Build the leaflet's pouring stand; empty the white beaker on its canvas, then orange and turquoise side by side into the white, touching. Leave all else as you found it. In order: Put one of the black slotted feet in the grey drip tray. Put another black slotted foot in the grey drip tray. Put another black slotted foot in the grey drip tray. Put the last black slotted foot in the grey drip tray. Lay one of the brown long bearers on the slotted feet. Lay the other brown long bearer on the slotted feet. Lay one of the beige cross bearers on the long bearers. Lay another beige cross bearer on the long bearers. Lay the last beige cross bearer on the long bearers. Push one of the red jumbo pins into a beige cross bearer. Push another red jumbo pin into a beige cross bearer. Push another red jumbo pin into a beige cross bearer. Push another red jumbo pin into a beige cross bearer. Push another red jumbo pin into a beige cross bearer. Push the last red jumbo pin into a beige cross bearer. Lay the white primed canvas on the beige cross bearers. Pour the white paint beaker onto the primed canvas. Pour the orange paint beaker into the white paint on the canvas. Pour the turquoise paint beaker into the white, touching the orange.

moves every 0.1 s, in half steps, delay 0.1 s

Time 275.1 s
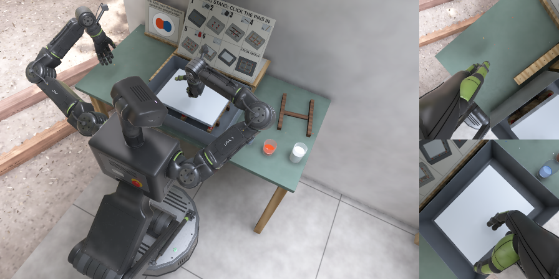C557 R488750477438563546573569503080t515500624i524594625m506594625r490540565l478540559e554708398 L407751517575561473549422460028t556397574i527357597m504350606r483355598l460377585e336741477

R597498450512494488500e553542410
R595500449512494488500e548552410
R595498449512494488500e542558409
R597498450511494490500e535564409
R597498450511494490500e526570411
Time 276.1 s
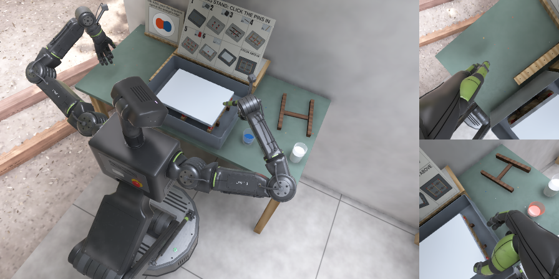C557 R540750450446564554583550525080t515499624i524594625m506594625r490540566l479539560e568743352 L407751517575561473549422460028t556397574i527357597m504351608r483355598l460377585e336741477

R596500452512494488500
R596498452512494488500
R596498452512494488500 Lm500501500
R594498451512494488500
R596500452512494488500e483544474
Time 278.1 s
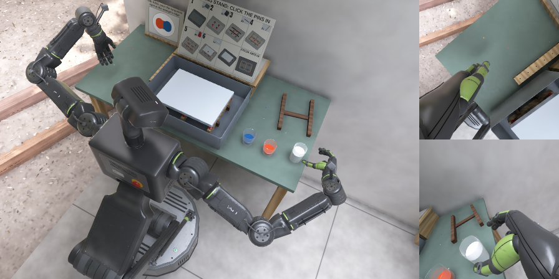C557 R618777410453553571583500555080t515499624i524594625m506594625r490540566l479539560e556777332 L407751517574561473549423460027t556397574i527357597m504352609r483355598l460377585e336741477

hold
hold
hold
R498498503 Lm500501500
R497498505
Lm500496495
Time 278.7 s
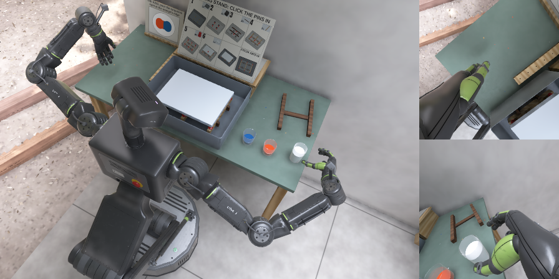C557 R617776410453553571583500555080t515499624i524594625m506594625r490540566l479539560e556777332 L407751517574561473549423460027t556397574i527357597m504352609r483355598l460377585e336741477

Lm500494493
hold
hold
R494510510 Lm500501500
R487524518
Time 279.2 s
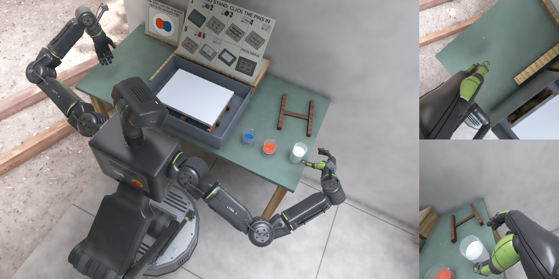C557 R617777411453553571583500555080t515499624i524594625m506594625r490540566l479539560e555778332 L407751517574561473549423460028t556397574i527357597m504350606r483355598l460377585e336741477

R479536527
R475544534 Lm500494493
R474542536
R475536534e488524500
R478528529e492520502
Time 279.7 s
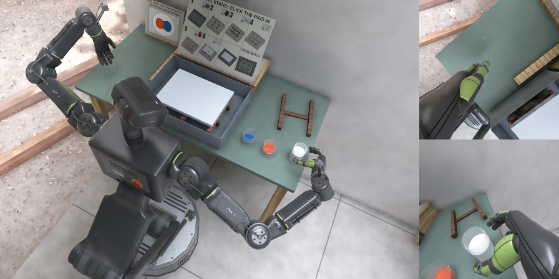C557 R611788419453553571583500555080t515499624i524594625m506594625r490540566l479539560e553783331 L407751517574561473549423460029t556397574i527357597m504349605r483355598l460377585e336741477

R484520523e496510500 Lm500501500
R492512514e498502499
hold
Lm500495493
Rt500506500i500493500m500495500
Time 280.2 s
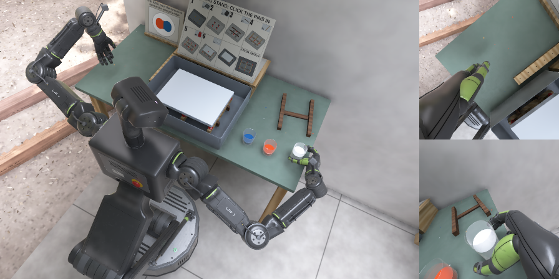C557 R609791423453553571583500555080t515499624i524594625m506594625r490540566l479539560e552784331 L407751517574561473549423460027t556397574i527357597m504352609r483355598l460377585e336741477

hold
Rt500506500i500494500m500495500
Rt500506500i500494500m500495500
Rt500505500i500494500m500495500
Rt500505500i500494500m500495500
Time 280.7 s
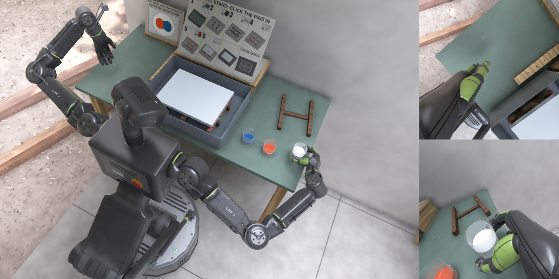C557 R609791422453553571583500555061t515509624i524583625m506586625r490540566l479539560e552784331 L407751517574561473549423460028t556397574i527357597m504350606r483355598l460377585e336741477

Rt500505500i500494500m500495500
Rt500505500i500495500m500495500
Rt500504500i500495500m500495500
Rt500504500i500501500m500495500
Rt500499500m500495500
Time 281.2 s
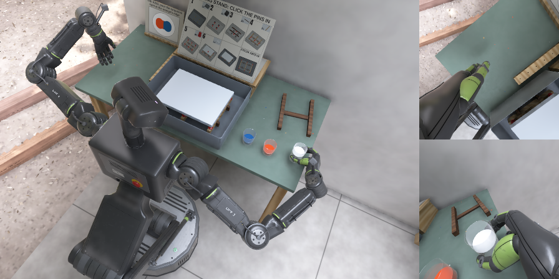C557 R609791422453553571583500555050t515513624i524578625m506578626r490540566l479539560e552784331 L407751517574561473549423460028t556397574i527357597m504350606r483355598l460377585e336741477

Rt500501500i499499500m500499500
Rt500508500i499495500m500497499r500500499l500501499
Rt501516498i499492499m500495498r500500497l500500497
R499496502t501519497i499492499m500492498
R499484502r500500497l501500497
R500466500t501518497i499490499m500491498r500500497
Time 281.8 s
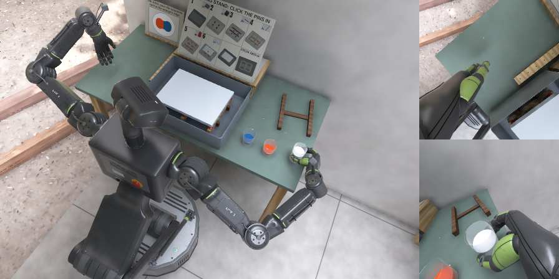C557 R609790423453553571583500555047t515516624i523577625m506577625r490540563l479539557e552783331 L407751517574561473549423460028t556397574i527357597m504350606r483355598l460377585e336741477

R500444500r500500497l501501498
R499428502r500500497l500500498
R499418502
R495420504500498500500r500501497l500500498
R484428511500496500500e515480511
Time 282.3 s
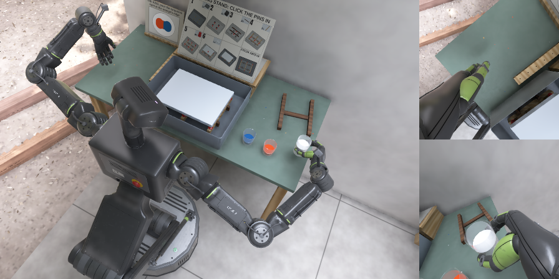C557 R608772423453553570583500555046t515516624i523576625m506577625r490540559l479539554e556776332 L407751517574561473549423460028t556397574i527357597m504350606r483355598l460377585e336741477

R466440522500494500500
R443452538500490500500r499501498l500501499
R424460551500486500500
R414472556500484500500
R411480557502482501500r500502499l500501499e508490510
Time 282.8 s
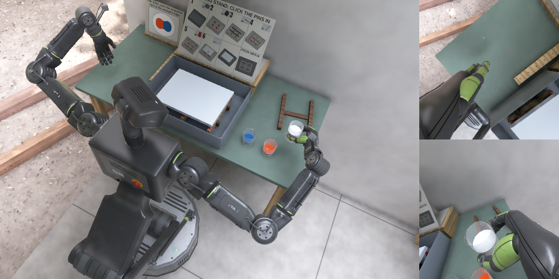C557 R592760433446553565577500563046t515516624i523576625m506577625r490541556l478541552e558772334 L407751517574561473549423460028t556397574i527357597m504350606r483355598l460377585e336741477

R411488557502482501500e511490513
R413490558500484500500e512482512
R410494559500484500500e514474513
R410496559500482500500e516468516
R410498559500482500500e518458520
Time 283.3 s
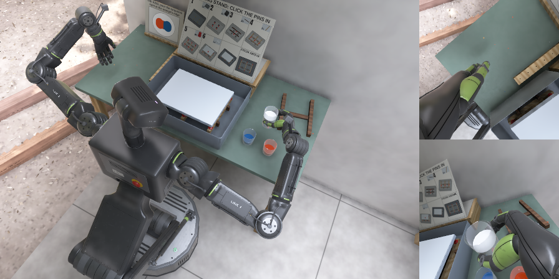C557 R568758448436553556566500575046t515516624i523576625m506577625r490543556l478541551e562766337 L407751517574561473549423460028t556397574i527357597m504350606r483355598l460377585e336741477

R412498560500484500500e520450526
R410500559500484500500
R410498559502482501500
R413498558501484503500
R413498558499484502500
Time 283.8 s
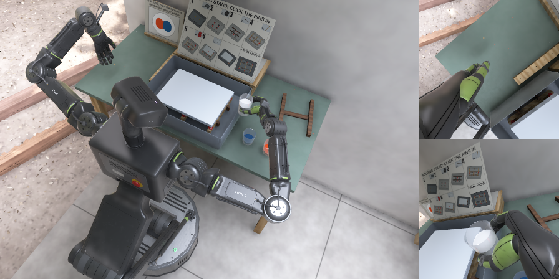C557 R543758464428553545553500585046t515516624i523576625m506577625r490543556l478541551e567751347 L407751517574561473549423460028t556397574i527357597m504350606r483355598l460377585e336741477

R411500557500484500500
R410500559500484500500
R410500559500484500500t503518497i500491498m499491498
R413498558502484501500
R414500556502484501500
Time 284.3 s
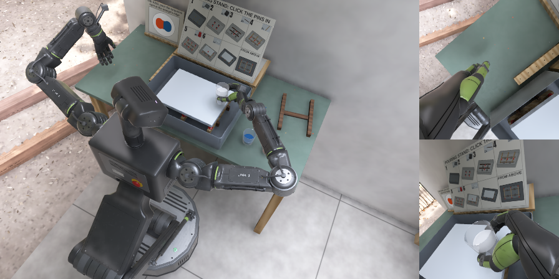C557 R516758481421553532538500593046t516516624i524576625m506577625r490543556l478541551e570736368 L407751517574561473549423460028t556397574i527357597m504350606r483355598l460377585e336741477

R419502552500484500500
R433502544500488500500e487464578
R448504534500490500500e486470559
R466506522e490484541
R482510510501496498500e496496523
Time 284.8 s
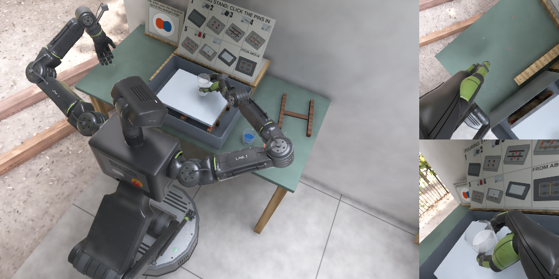C557 R502760490419553524529501596046t516515624i524576625m506577625r490543556l478541551e567728387 L407751517574561473549422460028t556397574i527357597m504350606r483355598l460377585e336741477

R496510502500498496500
R504508500498498492500 Lm500501500
R505502499497496485500
R507498500496492479500t500518497m500492498 Lm500496495
R507494500494490471500
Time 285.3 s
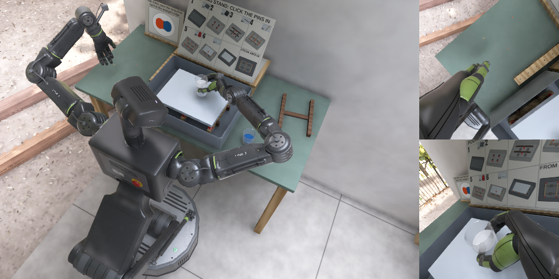C557 R502762491426564518524500597046t515515624i524576625m506577625r490543556l478541551e566726390 L407751517574561473549422460027t556397574i527357597m504351608r483355598l460377585e336741477

R507494500491490467500
R506492501492490465500
R508496502494490466500
R506496501497490470500e480470518
R504498500496492475500
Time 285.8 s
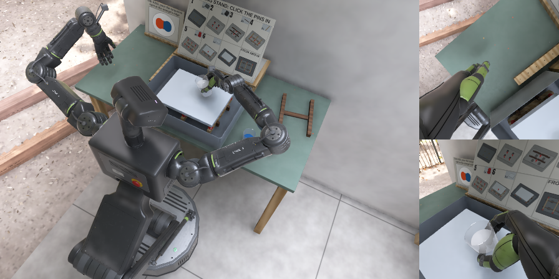C557 R504762491445583509516500599046t515515624i524576625m506577625r490543556l478541551e562719395 L407751517574561473549422460028t556397574i527357597m504350606r483355598l460377585e336741477

R503498499497496482500i499490499m500491498
R503498499498498487500
hold
hold
R501498498500498500500
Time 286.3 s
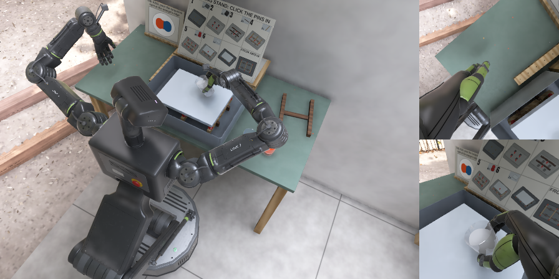C557 R505763492454588506514500599046t515515624i524576625m506577625r490543556l478541551e560716397 L407751517575561473549422460028t556397574i527357597m504350606r483355598l460377585e336741477

hold
hold
Lm500501500
hold
R501498494 Lm500496495
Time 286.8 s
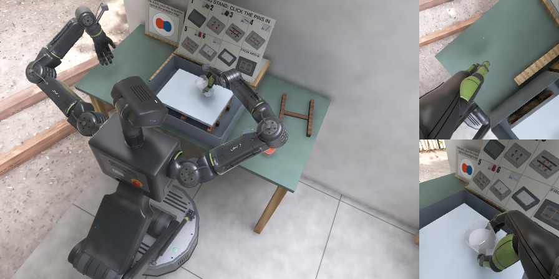C557 R505763492454588506513500599046t515515624i524576625m506577625r490543556l478541551e560716397 L407751517575561473549422460027t556397574i527357597m504353609r483355598l460377585e336741477

hold
hold
hold
R498498499499496486500
R496500502497492470500
